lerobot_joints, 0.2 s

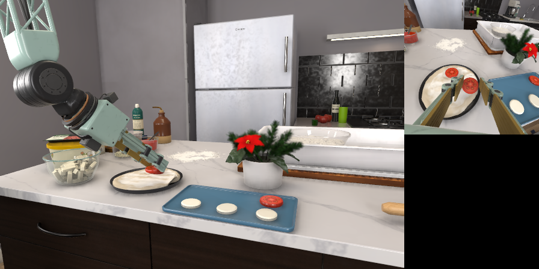R joints 65 36 135 130 44 8, 498 -583 82, 72 -28 -64, -35 -94 1, 51. Torso joints 161. Base. Camera -153 -986 286, 92 35 -17, 36 -93 -2
{"j1.pos": 65.2, "j2.pos": 36.3, "j3.pos": 134.7, "j4.pos": 130.0, "j5.pos": 44.1, "j6.pos": 7.9, "grip.pos": 29, "t1.pos": 161.4, "forward.pos": 0.0, "left.pos": 0.0, "turn_left.pos": 0.0}

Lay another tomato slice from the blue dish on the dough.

{"j1.pos": 62.4, "j2.pos": 35.3, "j3.pos": 138.4, "j4.pos": 131.0, "j5.pos": 44.5, "j6.pos": 6.2, "grip.pos": 29, "t1.pos": 161.4, "forward.pos": -0.1, "left.pos": -0.1, "turn_left.pos": 0.0}
